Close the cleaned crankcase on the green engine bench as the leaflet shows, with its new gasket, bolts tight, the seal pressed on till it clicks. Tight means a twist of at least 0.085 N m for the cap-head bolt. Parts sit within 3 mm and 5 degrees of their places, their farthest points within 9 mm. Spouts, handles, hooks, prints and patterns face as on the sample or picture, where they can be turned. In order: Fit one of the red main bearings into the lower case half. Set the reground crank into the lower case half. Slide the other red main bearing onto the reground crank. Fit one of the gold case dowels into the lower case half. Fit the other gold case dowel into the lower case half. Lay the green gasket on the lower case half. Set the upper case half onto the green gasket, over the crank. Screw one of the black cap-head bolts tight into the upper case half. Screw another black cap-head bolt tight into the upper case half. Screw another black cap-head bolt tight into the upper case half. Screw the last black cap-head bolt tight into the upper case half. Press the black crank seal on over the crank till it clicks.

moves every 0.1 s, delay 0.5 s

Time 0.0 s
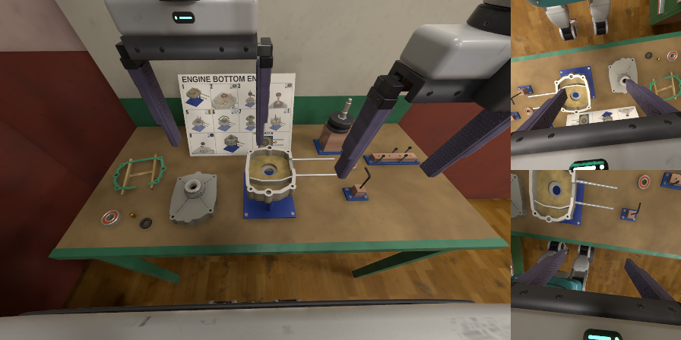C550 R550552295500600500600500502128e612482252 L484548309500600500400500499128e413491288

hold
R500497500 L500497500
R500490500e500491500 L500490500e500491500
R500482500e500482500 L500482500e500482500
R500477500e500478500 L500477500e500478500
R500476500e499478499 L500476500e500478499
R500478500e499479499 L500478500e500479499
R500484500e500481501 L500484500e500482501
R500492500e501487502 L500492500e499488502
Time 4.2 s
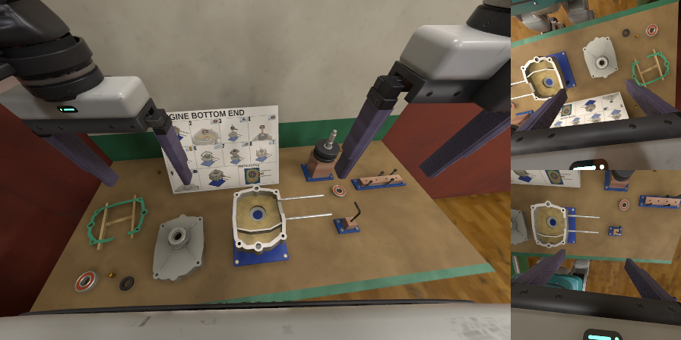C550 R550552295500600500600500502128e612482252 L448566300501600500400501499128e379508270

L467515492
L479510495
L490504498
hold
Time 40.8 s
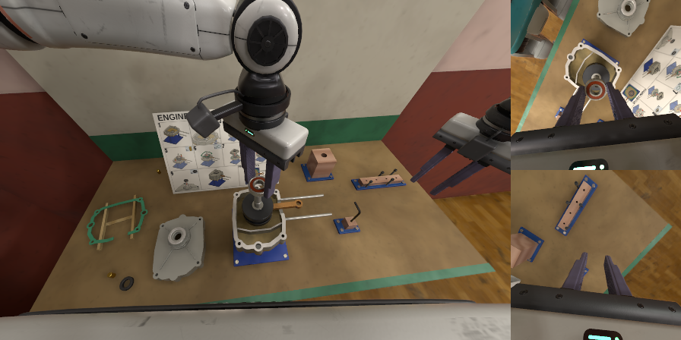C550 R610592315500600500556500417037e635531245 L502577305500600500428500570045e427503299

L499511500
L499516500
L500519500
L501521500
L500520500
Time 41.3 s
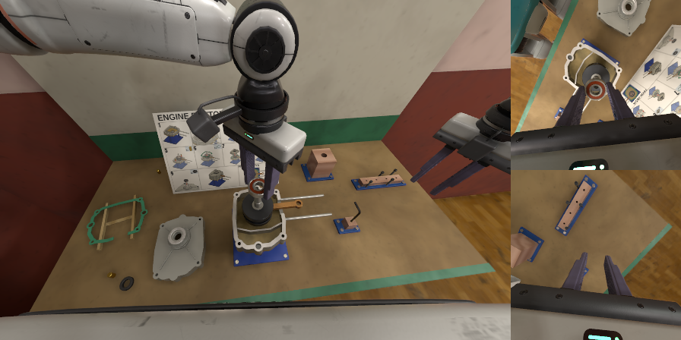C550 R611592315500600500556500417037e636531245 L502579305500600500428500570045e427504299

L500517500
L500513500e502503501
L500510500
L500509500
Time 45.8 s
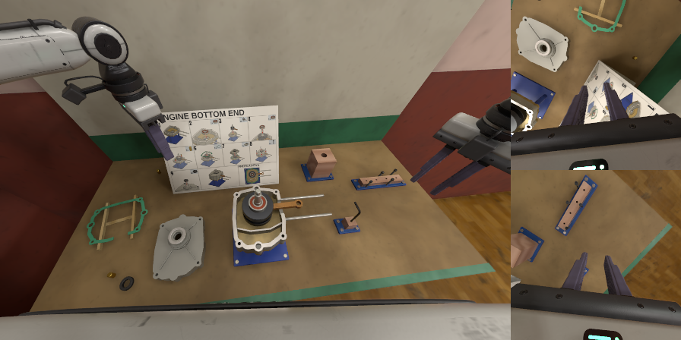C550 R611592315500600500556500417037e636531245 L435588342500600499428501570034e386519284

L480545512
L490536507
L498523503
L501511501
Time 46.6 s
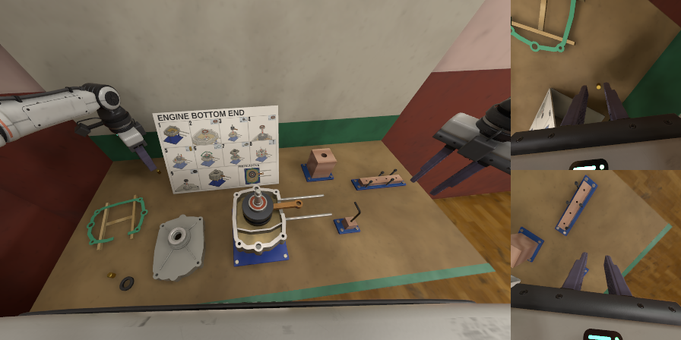C550 R611592315500600500556500417037e636531245 L401622359500600499428501570034e389536288

L503512508
L503515507
L501515504
L501511501
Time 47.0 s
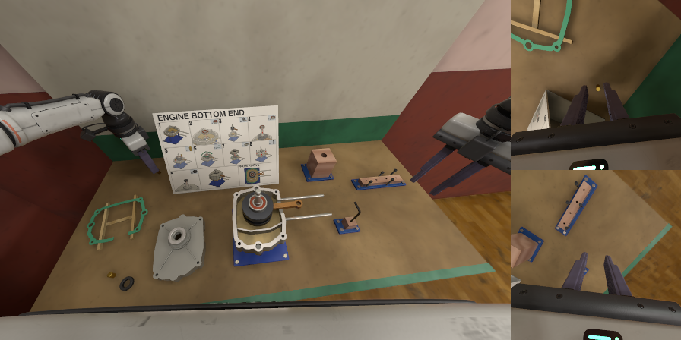C550 R611592315500600500556500417037e636531245 L401626360500600500428500570034e390538288

L500505500
L500502500
hold
hold
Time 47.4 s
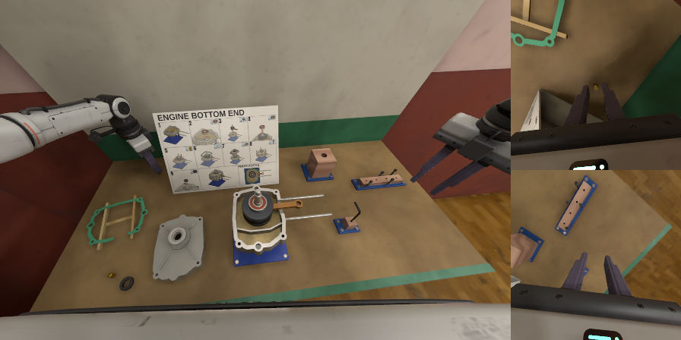C550 R611592315500600500556500417037e636531245 L402630362500600500428500570028e393541291

L500500500500500500477
hold
hold
hold
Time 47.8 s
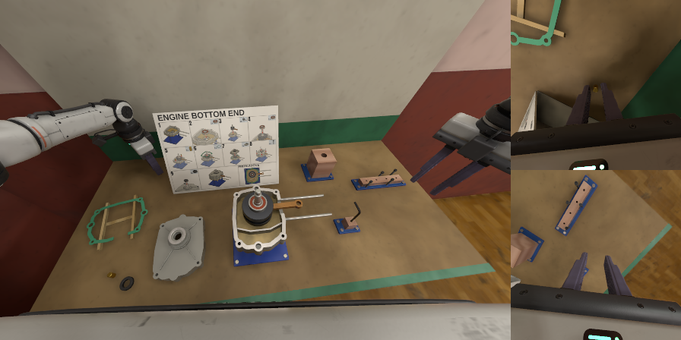C550 R611592315500600500556500417037e636531245 L402633362500600500428500570023e394543291

hold
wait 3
L500491500
L500480500
L500465500e493479496
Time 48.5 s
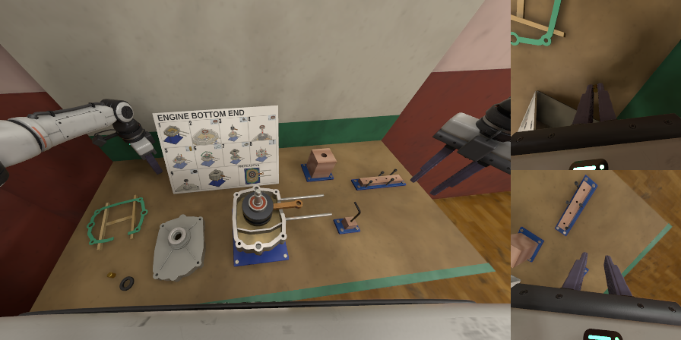C550 R611592315500600500556500417037e636531245 L402633362500600500428500570010e394543291

L500453500e492474495
L504446498e493473494
L509444496e495474495
L520447492e496475494
L531454487e497477494
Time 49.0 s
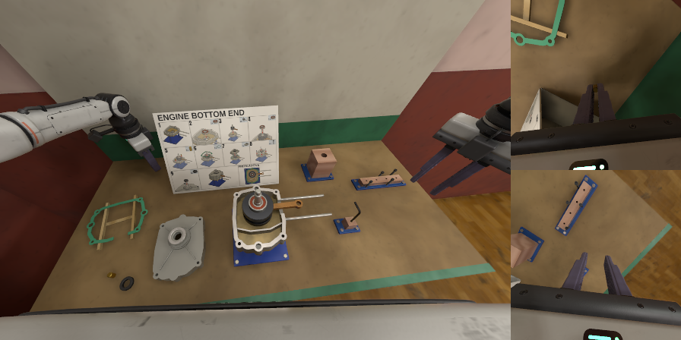C550 R611592315500600500556500417037e636531245 L402629363500600500428500570009e393541291

L540462484e500480496
L546469482e503485499
L551477480e505487500
L553482479e508488503
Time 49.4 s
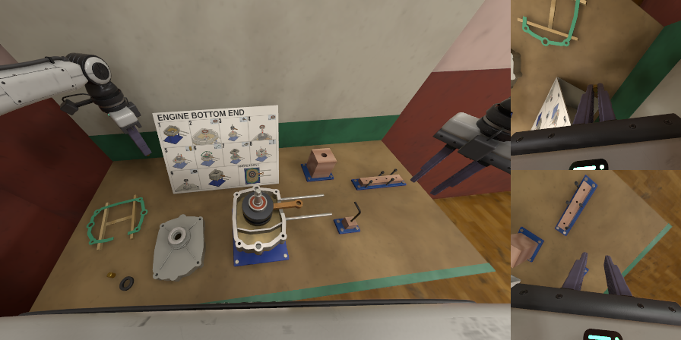C550 R611592315500600500556500417037e636531245 L405603361500600501428499570009e390529288

L553486479e512488506
L555490478
L555495478
L555497478
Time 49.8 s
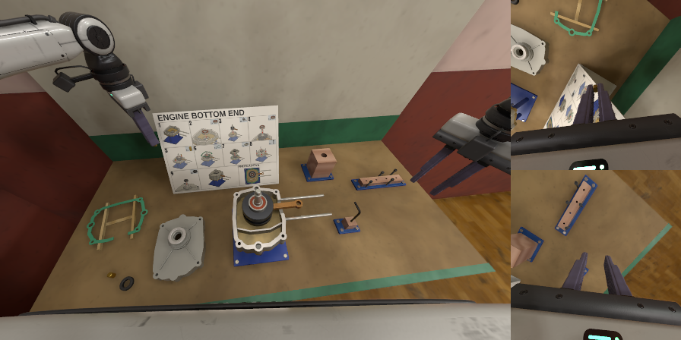C550 R611592315500600500556500417037e636531245 L424587354499600501428499570009e389520286

L555500478e524493513
L555503478e528492513
L555505478e531496514
L555508478e534499514
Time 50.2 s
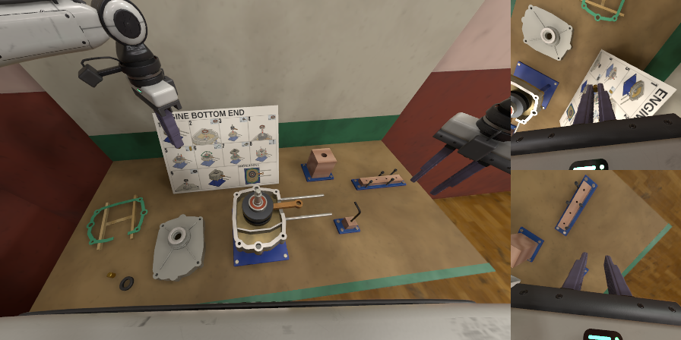C550 R611592315500600500556500417037e636531245 L448581344499600500428499570009e394514289

L554513479e535501513
L551518480e537504512
L541524484e531508510
L528528489
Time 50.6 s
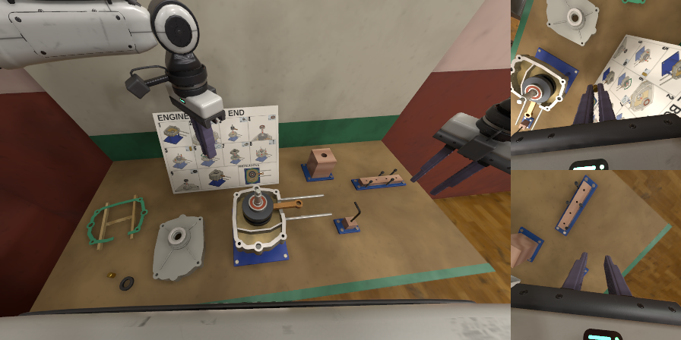C550 R611592315500600500556500417037e636531245 L472582333499600500428499570009e406511295

L514524495
L504519499
L500510500
hold
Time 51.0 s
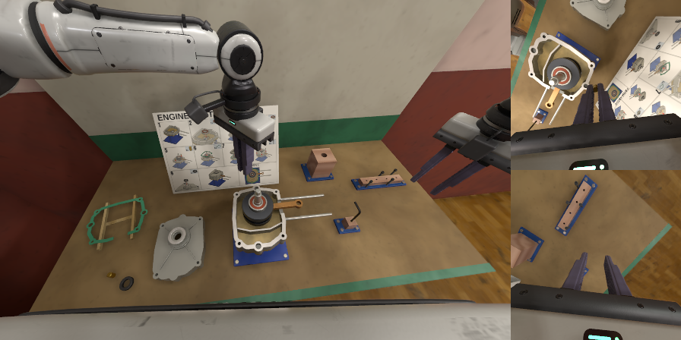C550 R611592315500600500556500417037e635531245 L495589324499600500428499570009e423511301

hold
L500500500
hold
L500504500
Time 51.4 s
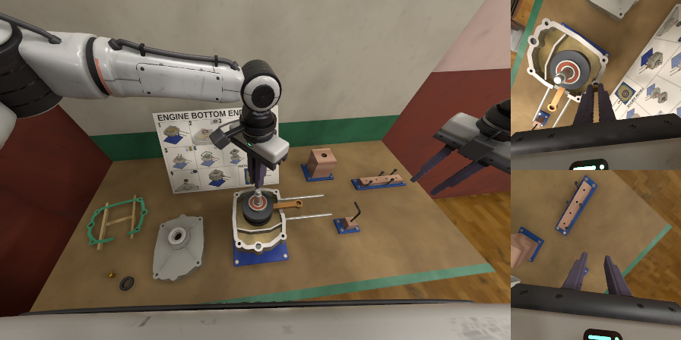C550 R611592315500600500556500417037e636531245 L501598322500600500428500570009e430517304

L499507500
L499508500
L500508501
L500508501
L500509500
L500511500
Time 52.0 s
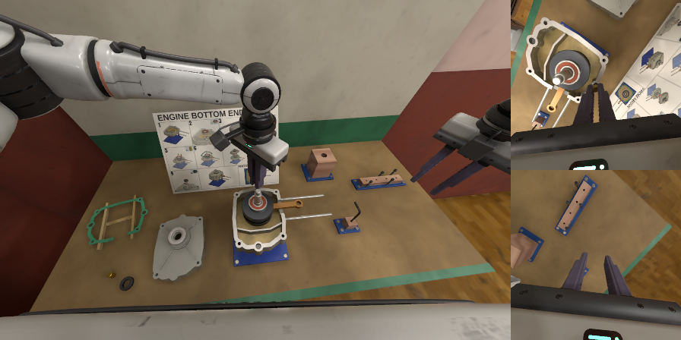C550 R611592315500600500556500417037e636531245 L501599322500600500428500570009e429517304

L500513500
L499514500500500500500
L499515500
hold
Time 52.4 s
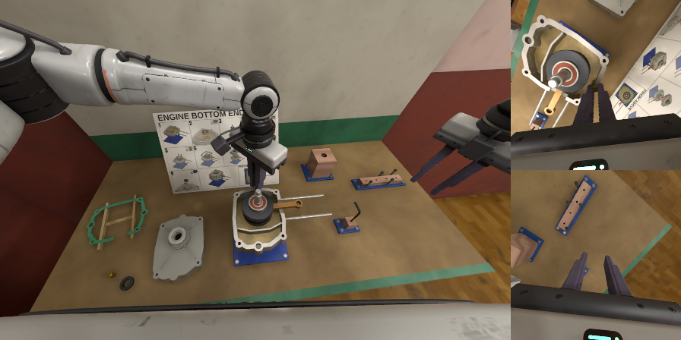C550 R611592315500600500556500417037e636531245 L501602322500600500428500570009e430519304

hold
L499510500
L499507500
L500503500
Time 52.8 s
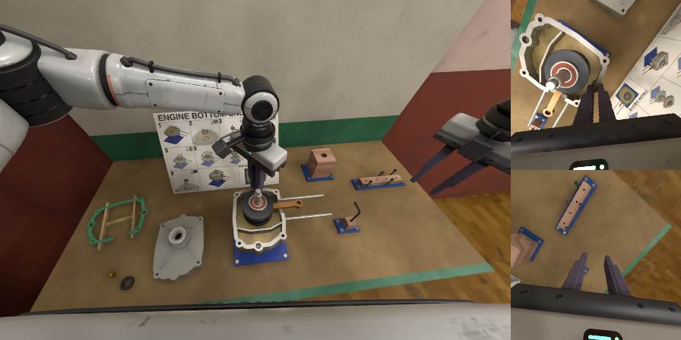C550 R611592315500600500556500417037e636531245 L501604322500600500428500570009e430520305

L499500500500500500513e500495499
Le500495499
hold
hold
R500500500
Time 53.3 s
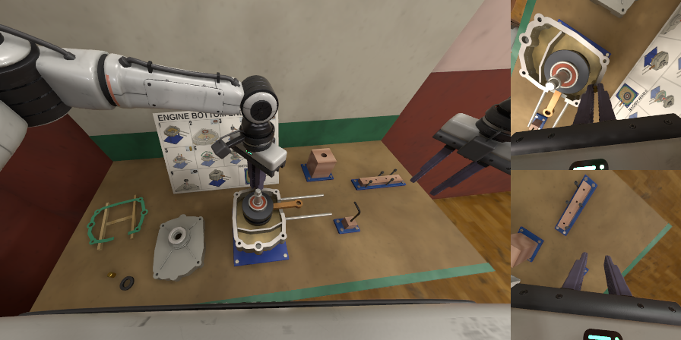C550 R611592315500600500556500417037e636531245 L501604322500600500428500570009e429520305

L501499500
hold
L500495500
L500490500
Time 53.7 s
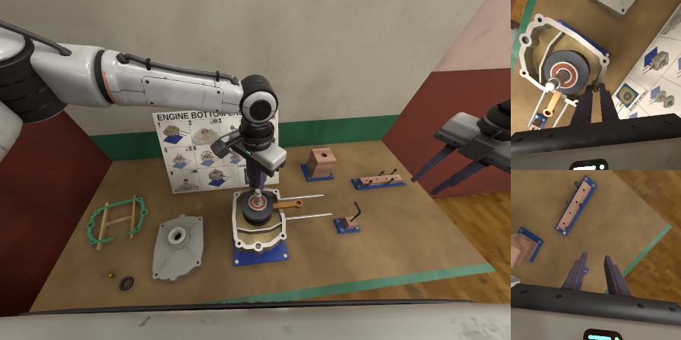C550 R611592315500600500556500417037e635531245 L501603322500600500428500570015e429519304

L500488500
L499490500
L499494500
L500497500
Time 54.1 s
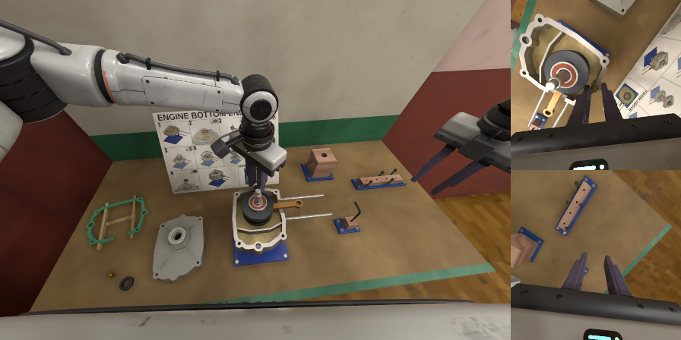C550 R611592315500600500556500417037e636531245 L501603322500600500428500570022e429519304

hold
hold
L500500500500500500478
hold
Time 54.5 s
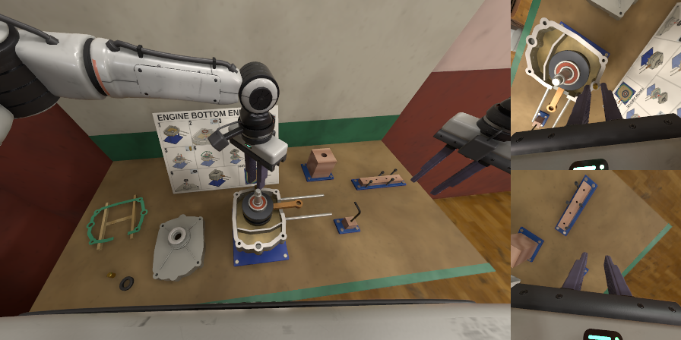C550 R611592315500600500556500417037e636531245 L501598322500600501428500570022e429517303

hold
hold
hold
hold
L500501500
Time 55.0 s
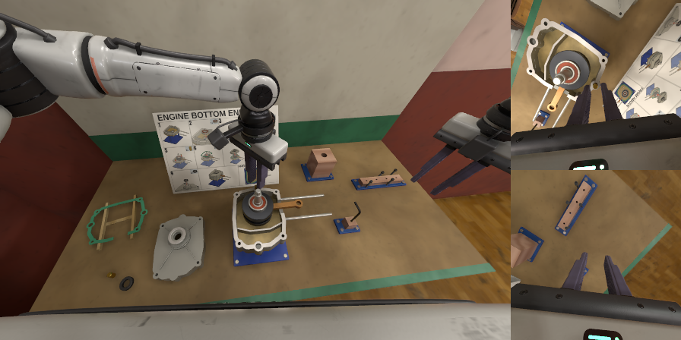C550 R611592315500600500556500417037e636531245 L501598322500600500428500570022e429516303

L500505500
L500508499
L500510499
L500511500
L500510500
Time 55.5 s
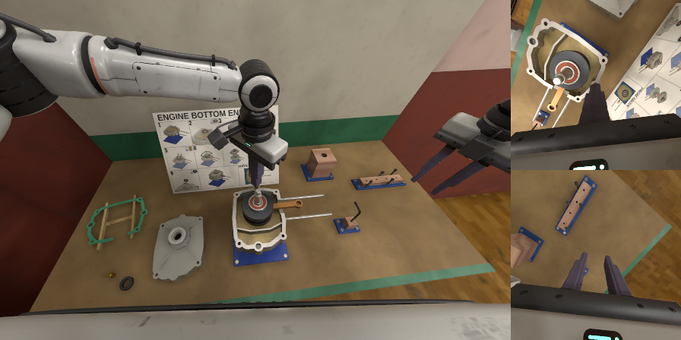C550 R611592315500600500556500417037e636531245 L501598322500600500428500570000e429516303

L500511500
L500512500
hold
hold
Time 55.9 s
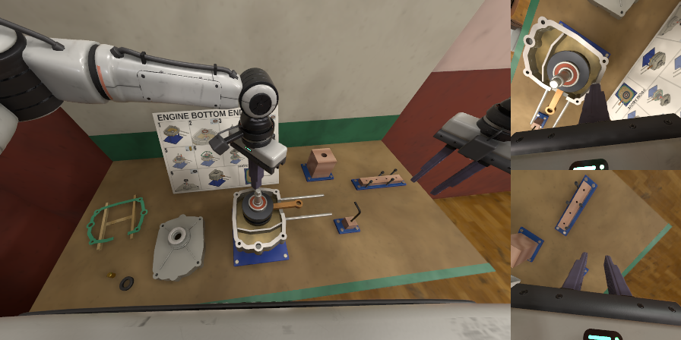C550 R611592315500600500556500417037e636531245 L501601322500600500428500570000e429518304

hold
L500509500
L500506500
L500503500
L500499500
L500490500
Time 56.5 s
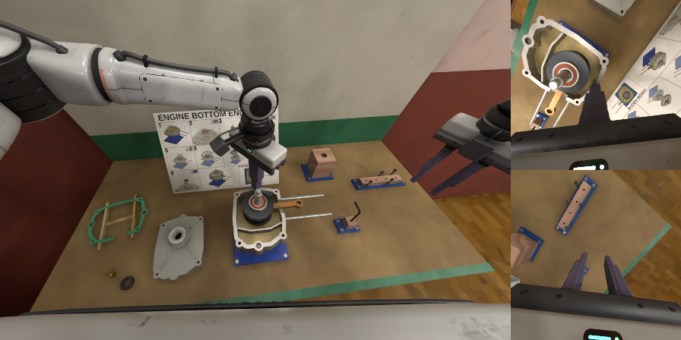C550 R611592315500600500556500417037e636531245 L501601322500600501428500570000e429519304

L499480500
L489475498e490485495
L476475496e477483491
L460485493e462490488
